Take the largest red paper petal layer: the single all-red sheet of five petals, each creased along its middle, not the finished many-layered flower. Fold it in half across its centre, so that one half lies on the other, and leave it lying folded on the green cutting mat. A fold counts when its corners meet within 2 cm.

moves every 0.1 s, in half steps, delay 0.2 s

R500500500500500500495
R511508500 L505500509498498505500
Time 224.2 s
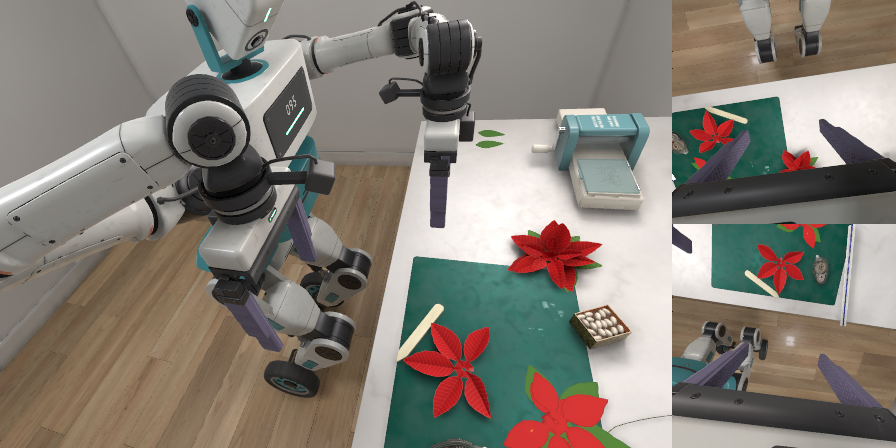C545 R469599317500600500473500404128e400547292 L530616374500600500527500596128e530566447

R527520499499500498483 L515500522492494514496
R549536499499498498500 L526500542487490524500
R566548499499498496472 L533498556485486533497
R574558498499498496500 L539498565480484539500
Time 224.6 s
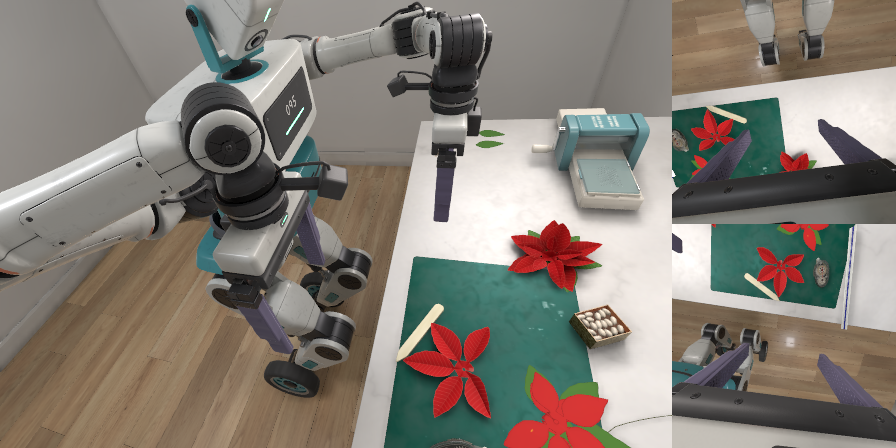C545 R475604316501600500474500403111e404545292 L533615379490599495522507597124e533569455

R578562499500498494485 L542498568480484539500
R577564500499498492500 L541498566480484539500
R573566497499498492483 L539498565480484539495
R571568497499498492500 L539498567480484539500
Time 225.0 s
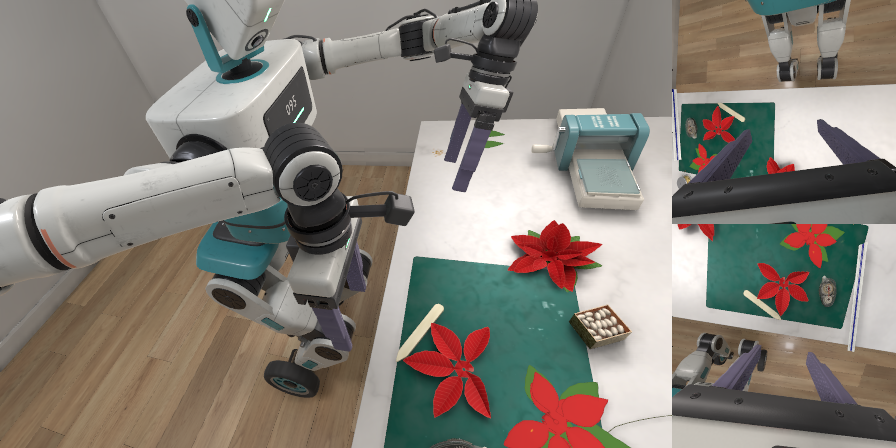C545 R491617316503600499475500403084e419538292 L542615394464590477505527596121e536579473

R570572498499498492484 L542498568481484541497
R563576498499496492500 L541498566481484541500e493526539
R554580497498496490500 L539498567482484538500e496518529
R542572498498498490500 L534500558485488533500
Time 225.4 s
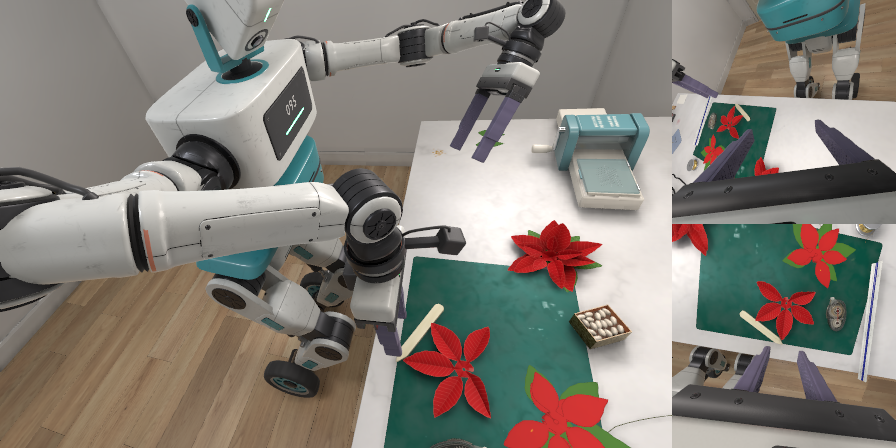C545 R506633316507600498478500403050e435538293 L551614408443571458483540590113e535586484

R525558499 L526500542488490526500
R513536500 L513500525493494515500
R504514499499498498500
L501500502
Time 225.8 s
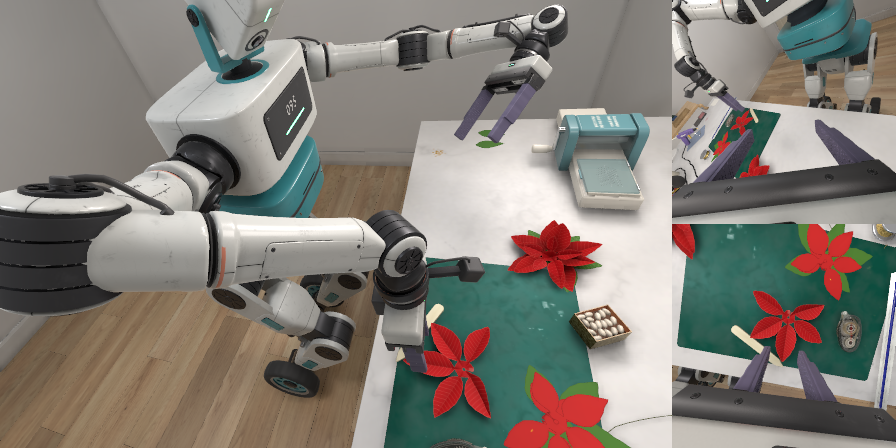C545 R512646316511599498479500402050e444541293 L557614418434554447467544584113e534589487

hold
hold
R502510499
R503528497
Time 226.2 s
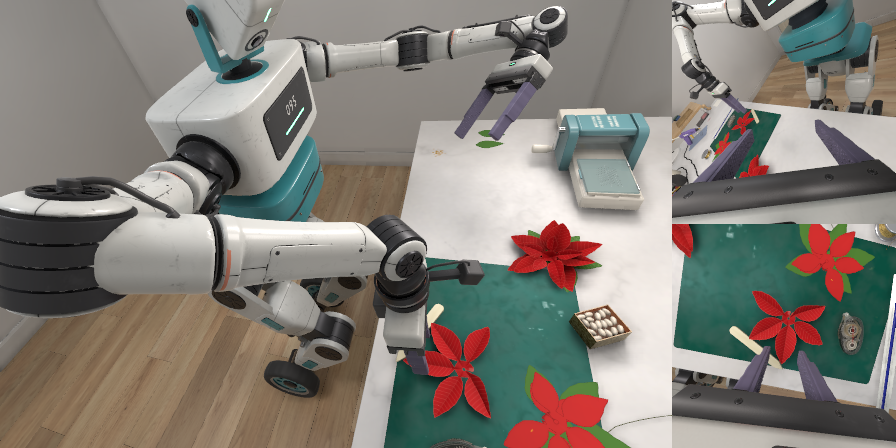C545 R512646315511599498479500402050e444541293 L557614419434554447467543584113e534589486

R503540497
R506538498
R504530499
R502522499499500498490
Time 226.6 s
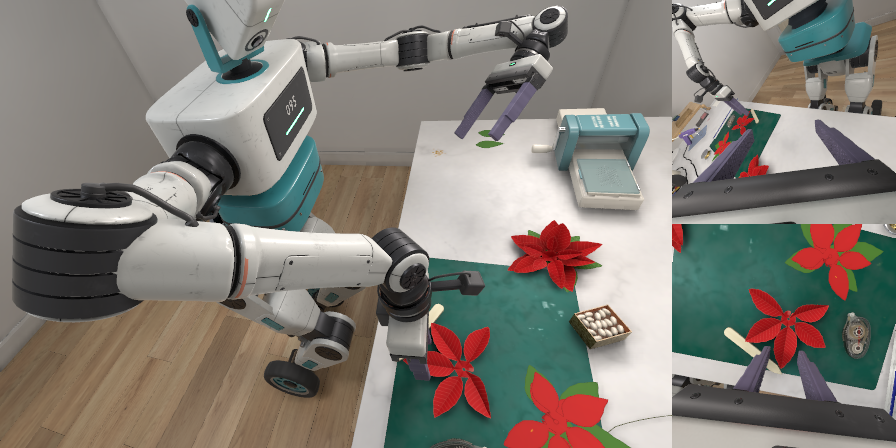C545 R513653315511599498479500402050e448543293 L557614418434554447468543584113e534589486

R500514500
R500504500500500500485
R500494500
R500488500500500500478
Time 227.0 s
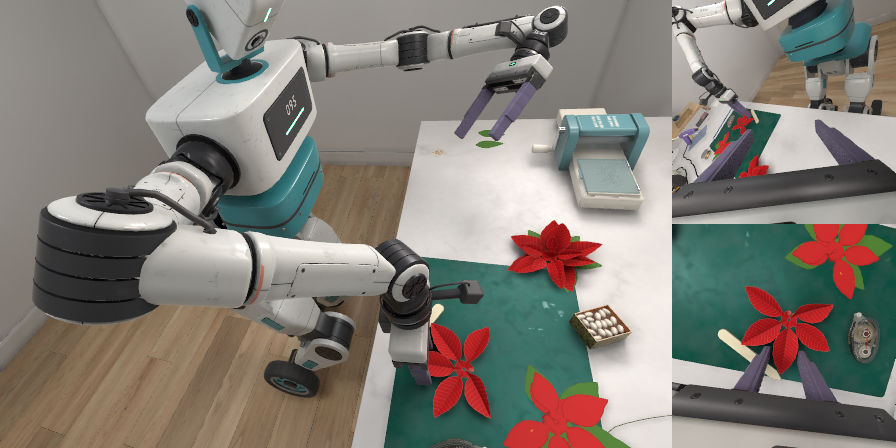C545 R513657315512599497479500402049e450544293 L557614418434554447468543584113e534589486

R502486499
R500488500500500500490
R500488500500500500490
R500490500500500500492
